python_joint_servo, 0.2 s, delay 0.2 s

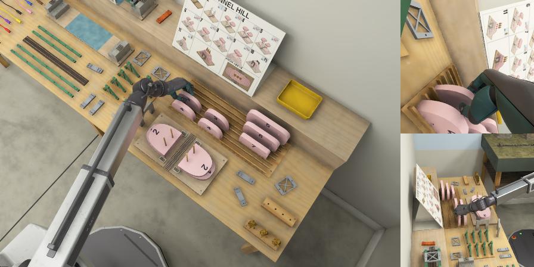R joints -23 81 253 -51 -52 26, 859 194 59, 16 -56 -81, 99 13 10, 12, tips 15 33 121, 21 59 122, 4 60 122, -12 61 119, -27 58 108. Torso joints 693. Base. Camera 381 -296 1386, 27 23 -93, 66 -76 0
arm.servo_j([-0.393, 1.413, 0.253, -0.885, -0.914, 0.457])
arm.gripper.move(0.012)
arm.move_thumb(0.015, 0.033, 0.121)
arm.move_index(0.021, 0.059, 0.122)
arm.move_middle(0.004, 0.060, 0.122)
arm.move_ring(-0.012, 0.061, 0.119)
arm.move_little(-0.027, 0.058, 0.108)
torso.move(0.693)
base.move(0.000, 0.000, 0.000)

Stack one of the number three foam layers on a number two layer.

arm.servo_j([-0.395, 1.465, 0.247, -0.852, -0.952, 0.375])
arm.gripper.move(0.000)
arm.move_thumb(0.017, 0.046, 0.116)
arm.move_index(0.020, 0.050, 0.119)
arm.move_middle(0.004, 0.056, 0.121)
arm.move_little(-0.027, 0.057, 0.108)
